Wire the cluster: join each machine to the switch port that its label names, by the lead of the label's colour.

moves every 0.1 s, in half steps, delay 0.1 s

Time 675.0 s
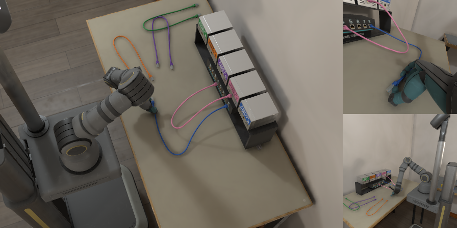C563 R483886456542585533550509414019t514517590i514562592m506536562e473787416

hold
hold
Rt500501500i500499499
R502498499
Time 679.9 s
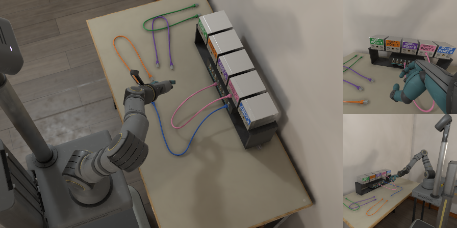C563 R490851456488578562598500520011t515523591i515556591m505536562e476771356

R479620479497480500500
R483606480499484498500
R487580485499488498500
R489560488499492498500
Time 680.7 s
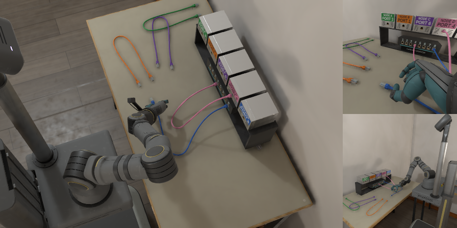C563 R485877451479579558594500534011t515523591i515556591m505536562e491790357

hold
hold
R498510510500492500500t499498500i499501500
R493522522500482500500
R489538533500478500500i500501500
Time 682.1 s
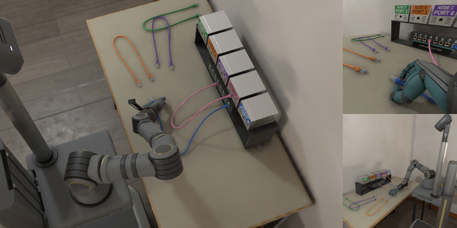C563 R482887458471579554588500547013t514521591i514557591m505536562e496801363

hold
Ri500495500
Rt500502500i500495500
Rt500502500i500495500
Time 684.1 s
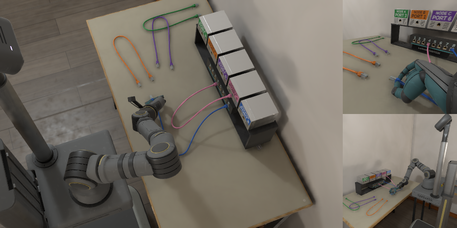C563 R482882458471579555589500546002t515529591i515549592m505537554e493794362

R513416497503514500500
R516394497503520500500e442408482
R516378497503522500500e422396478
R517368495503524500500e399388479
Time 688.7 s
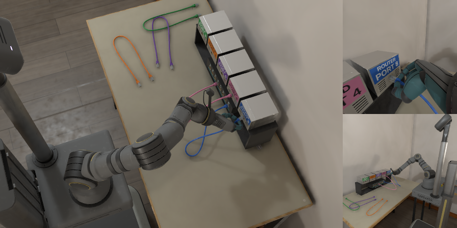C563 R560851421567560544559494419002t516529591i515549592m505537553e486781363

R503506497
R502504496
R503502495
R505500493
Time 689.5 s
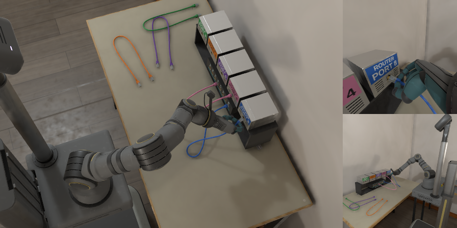C563 R561852420567560544559494419002t514529591i516549592m505537553e486781362

R502498499502502509500
R503498500506506516500
R501496502503510521500
R501496502496514520500
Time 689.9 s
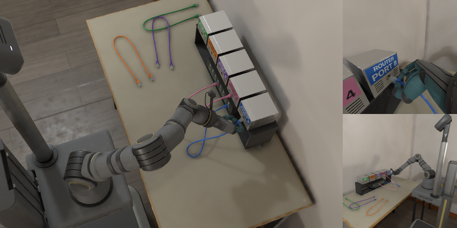C563 R561852420564563544558499418002t514529591i516549592m505537553e485780362

R500496503490516519500
R500496503489518518500
R500496503490518516500
R501496504490518516500
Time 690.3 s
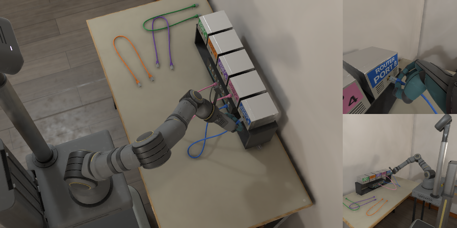C563 R560851420560572535549500413002t513529591i516549593m505537553e486781366

R501496504490516516500
R501496504492516515500
R503498503493516514500
R503498503493516514500
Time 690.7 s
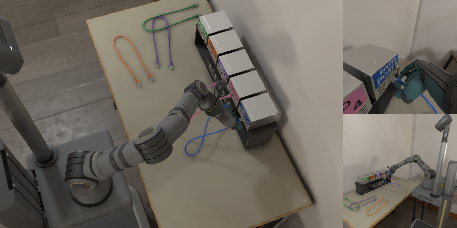C563 R560851420556579525540500408002t513529591i516549593m505537553e487784370

R503496503495514512500
R503496503496512511500
R504496505497510508500
R503498503497508505500
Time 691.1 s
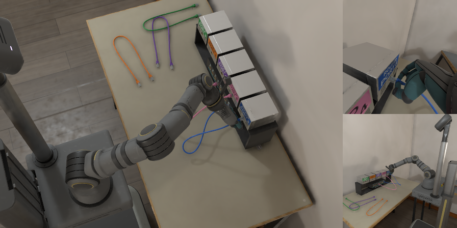C563 R560850421552583518532500405002t513529591i516549593m505537553e488786373

R503500503t506526480i507473472
hold
hold
hold
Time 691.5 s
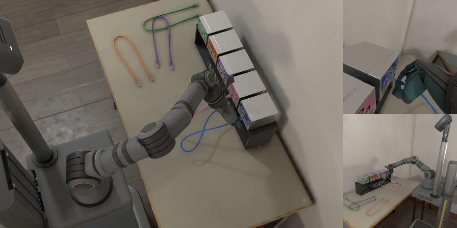C563 R560850421551585515530499405002t514529591i516549592m505537553e489787374

hold
hold
hold
hold
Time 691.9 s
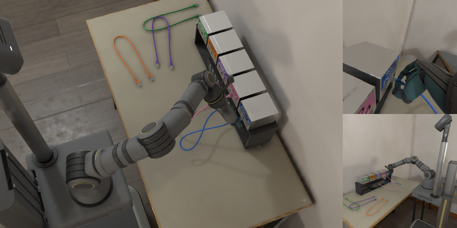C563 R560850421551585515530499405002t514529591i516549592m505537553e489787374

R510500502
R518500505
R525500507
R525500507
R525500507
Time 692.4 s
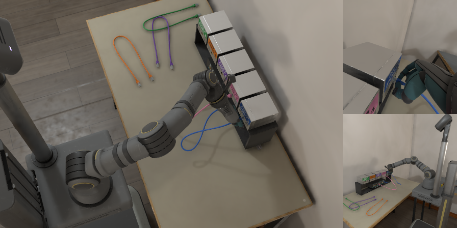C563 R562850422551585515530499404002t512529590i515549592m505537553e489789376

R522502507
hold
hold
hold
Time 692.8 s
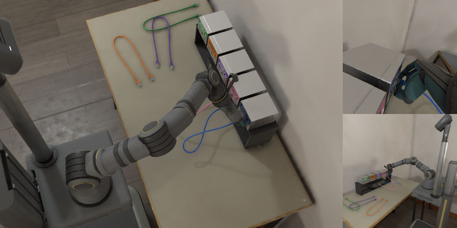C563 R564850422551585515530499405001t511529590i515549592m505537553e490790377

Rt510526481
hold
R503500500500500500500
R497500497498500501500
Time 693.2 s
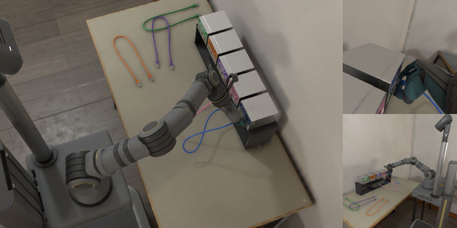C563 R563850422551585515530499405001t511529590i516549592m505537553e490790377

R496500495
hold
hold
hold
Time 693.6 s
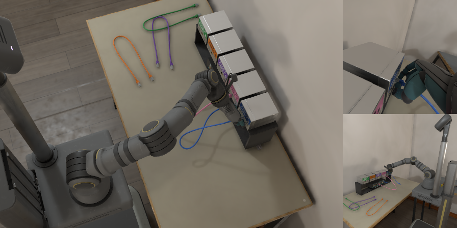C563 R563851423550585514530498405002t514528591i516548592m505537553e489789376

Rt507528479i507474474
hold
hold
hold
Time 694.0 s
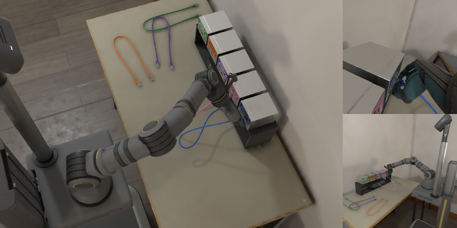C563 R563851423550585514530498405002t514528591i516548592m505537553e489789376

R503498495502502499500t506522486i505478482
R502496493t502508496i501491495e503504492
R495496491t500499500i500501500
R486496491i500502500
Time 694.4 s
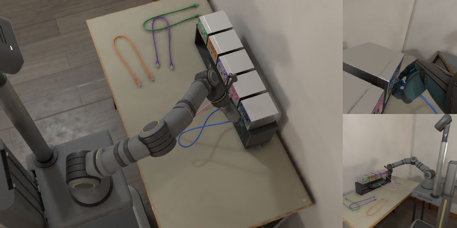C563 R563850422551585514529499404003t514527591i515548592m505537553e490790376

R479496492t500498500i500503500
R478496493i500503500
R485498495t500497499i500504500
Ri500503500
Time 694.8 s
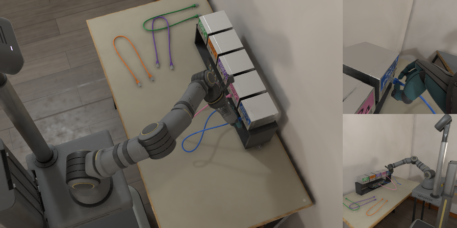C563 R559850421551585514529499404007t514525591i515552592m505537553e489787374

Rt501499500m500499504
Rt501501500m500500505
Rm500500505
Rt500502500m500500505
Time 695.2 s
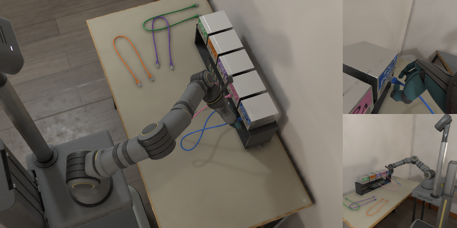C563 R559850421551585514529499404008t514524591i515554592m505537558e489787374

Rm500500504
Ri499500500m500500503
hold
R500498500t500502500i500496500
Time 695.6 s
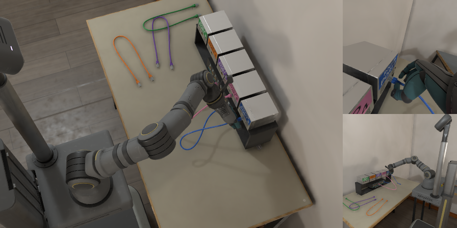C563 R559850421551585514529499404007t514525591i515554592m505537562e489787374

R500498503t500504500i501495500
R498498504i501494500
Ri501494500
Rt500503500i500497500
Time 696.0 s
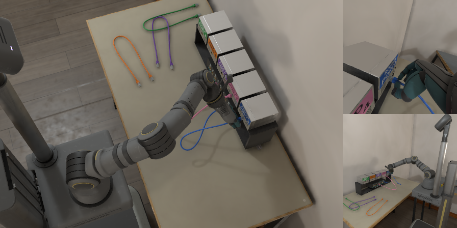C563 R559850421551585514529499404001t514529591i515548593m506537562e489787374

R500500500503498500500t501504497i501493496
Rt502516489i503484487m500500498
Rt504525480i506476478m500500497
R500500500500500500500t504526480i506476478
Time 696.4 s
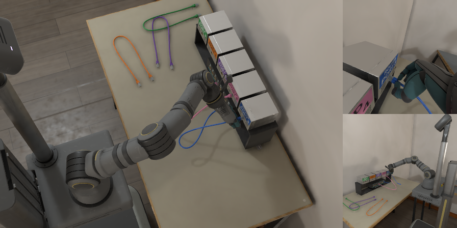C563 R559850421551585516530500405001t515529591i516548592m506537560e489787373

Rt503522484i505478482m500500497
Rt502519487i504481486
R503500500500504500500t502514490i504485489m500500497
R506500500500506500500t501513491i503486490
R510500502500506500500m500500497
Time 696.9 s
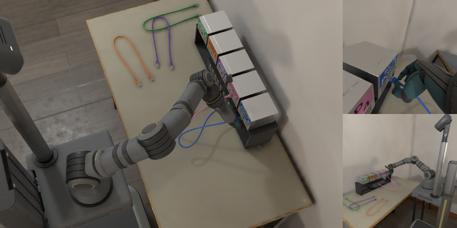C563 R559850422551585515529500404001t515529591i515548592m506537556e489788374

R511500504500504500500t502516489i504484488
R515500505t503519487i505481485m500500498
R518500505t503521485i505479483m500501498
R521500506t504524482i506477480
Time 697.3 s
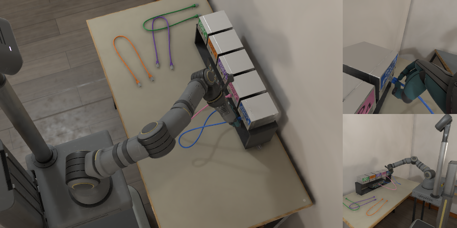C563 R559850422551585513526499404001t514529590i515548592m506537554e489789376

R522500507t505526480i507475477
R524502509t505526479i507475476
R518502508
Ri507474475
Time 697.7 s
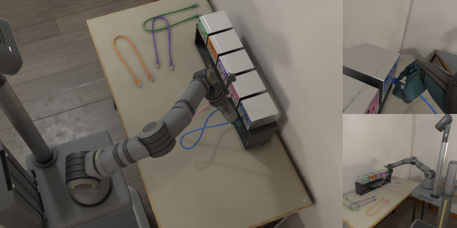C563 R561850422551585513526499403001t513530590i515549593m506538553e489790376

R517504507
hold
hold
hold
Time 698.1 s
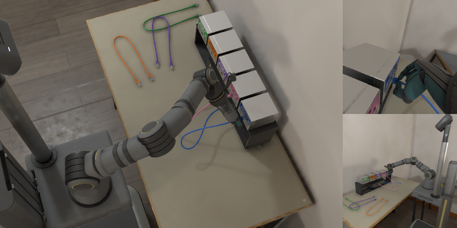C563 R561849422551585513526499403001t513530590i515550592m506538553e489790377

hold
hold
hold
R511504504
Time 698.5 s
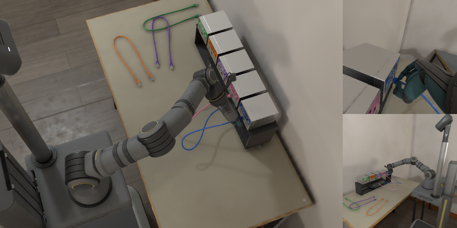C563 R561850422551585513526499403001t513530590i515550592m506538553e490790377

R506504500
R500504500
R496504498
R496504498
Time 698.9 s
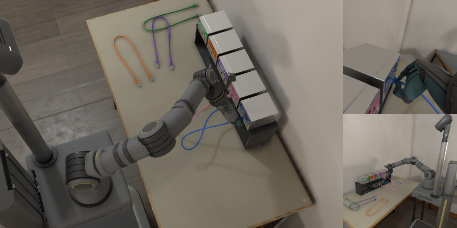C563 R561850422552585513526499403001t513530590i515549592m506538553e489789376

hold
hold
R500502500t504520486i505478483
R503500500500502500500t501508496i501491496
R501500502t500499500i500501500
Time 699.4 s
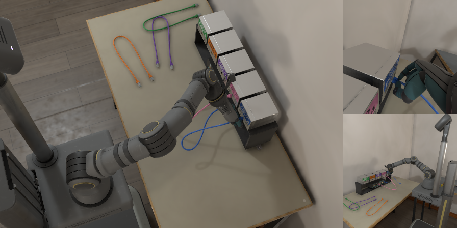C563 R561850422552585514526499404001t513530590i515549593m506538553e489789376

R500498503
R497490503t500498500i500503500
R493480498t500497500i500503500
R481462490t500496500i499504500
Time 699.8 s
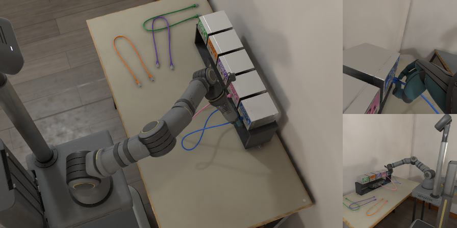C563 R560849422552585513526499403003t513529590i515551593m506538553e489788376

R468448485i500502499m500499503
R455434479t501498500m500499506
R449432478i500499499m500498506
R461452483t501500501i500499500m500500505
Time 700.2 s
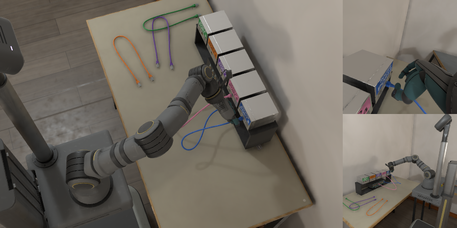C563 R554840420552584513526499403007t514526590i515554592m506537557e484780371

R479476492498500501500m500500504
hold
hold
hold
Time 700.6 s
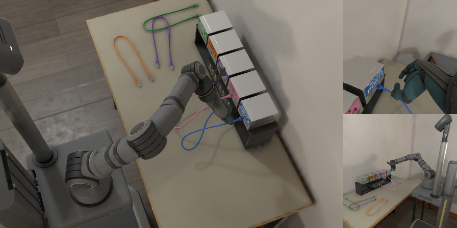C563 R551835419552585513526499403006t514526591i515553592m506536562e482777370

Rm500500501 B500502500
B500508500
B500516500
B500526500
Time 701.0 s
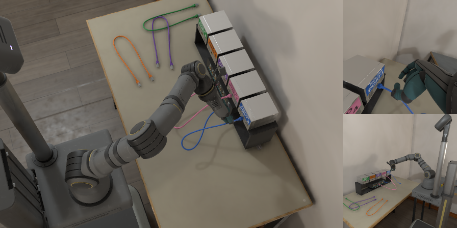C563 R550835421552585513526499403006t514526591i515553592m506536562e481777373

B500534499
B500543499
B500550499
B500557500
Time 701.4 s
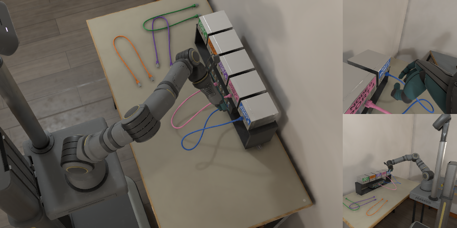C563 R544835436552585513526499403006t514526591i515553592m506536562e476777388

B500562500
B501567499
B501571499
B500574499
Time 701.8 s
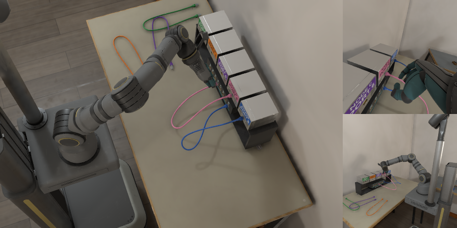C563 R535835461552585513525499403006t514526591i515553592m506536562e467777413

B500575499
B500576499
B500575499
B500574499
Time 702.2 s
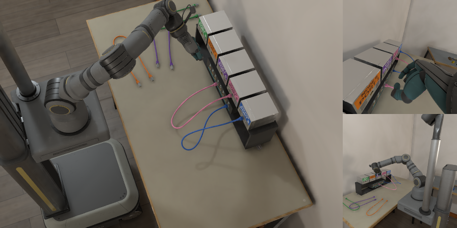C563 R524835489552585512525499403006t514526591i515553592m506536562e456777441

B501571499
B501568499
B500563499
B500557499
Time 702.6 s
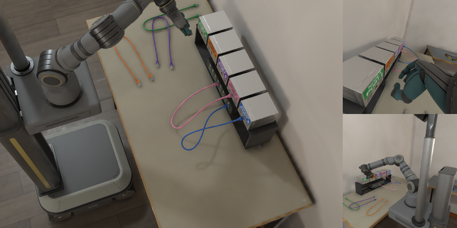C563 R515835515552585512525499403006t514526591i515553592m506536562e446777467

B500550500
B500543500
B500535500
B500526499
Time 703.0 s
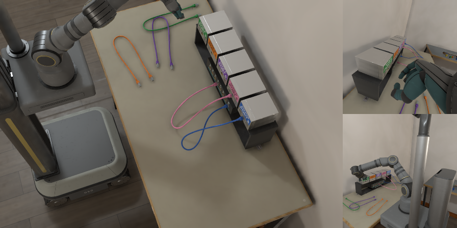C563 R509835532552585512525499403006t514526591i515553592m506536562e440777484

B500517500
B500508500
hold
hold
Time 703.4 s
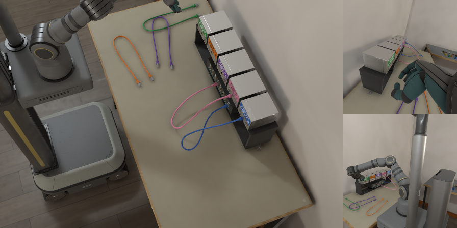C563 R507835536552585512525499403006t514526591i515553592m506536562e439777488

hold
hold
R502488499t500497500i499503500
R500478497
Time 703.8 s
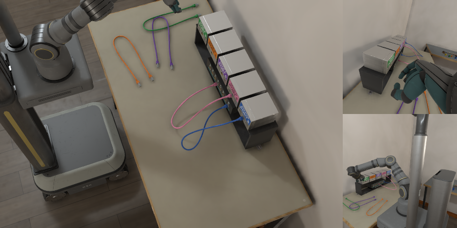C563 R507835536552585512525499403007t514525591i515554592m506536562e439777488

R500478497
hold
hold
hold
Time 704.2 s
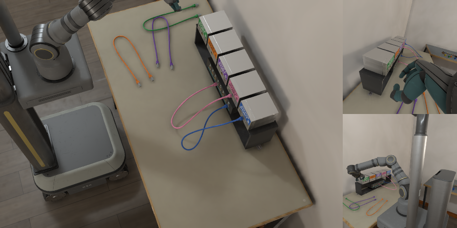C563 R507832536552585512525499403011t514523591i514556592m506536562e438776488

hold
R500508494501506502500
R500534482505522506500
R495570461509546513500e520528520
R488606444512572519500e528542534
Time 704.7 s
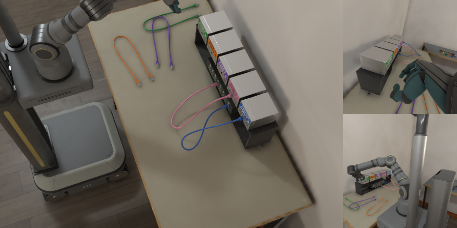C563 R507838533550586509514502401011t514523591i514556592m506536562e440779489

R475628429507596520500e530556549
R459640424499612514500e533572559
R444634424487622506500e528584566
R434616438476622497500e522590571
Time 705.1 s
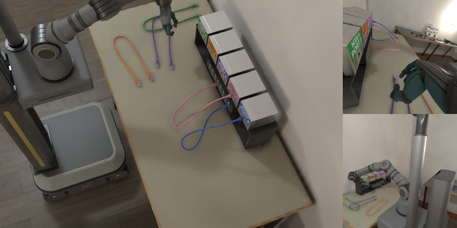C563 R501861519539590481452502412011t514523591i514556592m506536562e445790498

R432592453467614487500e511588570
R439568471462598481500e503584567
R448546487462580478500e496574556
R462530499467562478500e494564545
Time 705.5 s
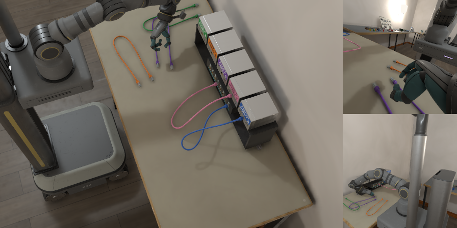C563 R489875512523579443410496458011t514523591i514556592m506536562e446805510

R473518505476542481500e491544535
R484508503485524489500
R493502501493510495500
hold
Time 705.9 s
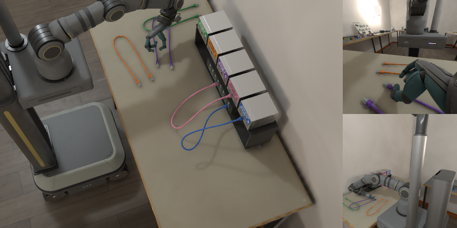C563 R485877512517570430403500476011t514523591i514556592m506536562e445811515

hold
R504512483500500500500t500499500i500501500
R505526469500502500500t500498500i500502500e513508478
R507540459500504500500
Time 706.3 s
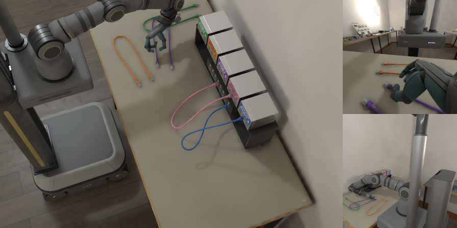C563 R486878510517569430403500477012t514522591i514557592m506536562e446811513

R507546459
R505544469
R503536479
R502520490
